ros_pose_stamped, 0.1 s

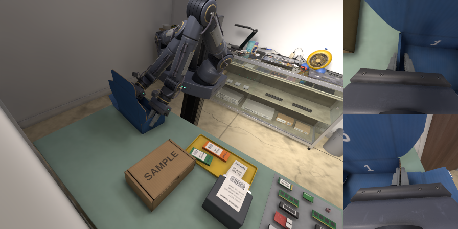R 506 -118 873, 89 -11 -44, -12 -99 0, 2. L 524 99 864, 60 -10 -79, -18 -98 -1, 19. Base. Camera 959 497 1405, -66 -42 -63, -60 80 10
right_pose: {position: {x: 0.5065, y: -0.1179, z: 0.8730}, orientation: {x: 0.847, y: -0.052, z: 0.528, w: 0.032}}
right_gripper: {position: 0.0020}
left_pose: {position: {x: 0.5237, y: 0.0995, z: 0.8645}, orientation: {x: 0.943, y: -0.084, z: 0.322, w: 0.025}}
left_gripper: {position: 0.0187}
base: {forward: 0.0000, left: 0.0000, turn_left: 0.000}

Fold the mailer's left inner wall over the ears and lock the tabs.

right_pose: {position: {x: 0.5063, y: -0.1174, z: 0.8678}, orientation: {x: 0.845, y: -0.051, z: 0.531, w: 0.033}}
right_gripper: {position: 0.0001}
left_pose: {position: {x: 0.5279, y: 0.1039, z: 0.8478}, orientation: {x: 0.943, y: -0.084, z: 0.322, w: 0.025}}
left_gripper: {position: 0.0116}
base: {forward: 0.0002, left: 0.0001, turn_left: 0.000}
